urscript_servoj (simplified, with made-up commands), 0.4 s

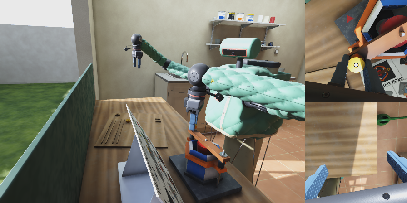R joints 132 80 -101 110 -72 116 -147, 568 -558 1174, 0 0 -100, 0 -100 0, 110. L joints 114 63 -97 126 107 -95 -166, 588 280 1034, 0 0 -100, 76 65 0, 27. Torso joints 530. Camera 991 786 1344, -37 -87 -32, -92 38 3
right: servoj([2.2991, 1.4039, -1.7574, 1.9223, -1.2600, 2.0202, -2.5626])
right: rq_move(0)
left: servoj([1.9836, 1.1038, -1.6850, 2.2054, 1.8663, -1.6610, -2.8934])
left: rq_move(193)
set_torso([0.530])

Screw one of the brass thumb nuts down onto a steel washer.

right: servoj([2.2985, 1.4037, -1.7578, 1.9214, -1.2604, 2.0198, -2.5634])
left: servoj([1.9838, 1.1027, -1.6857, 2.2054, 1.8670, -1.6623, -2.8753])
left: rq_move(158)
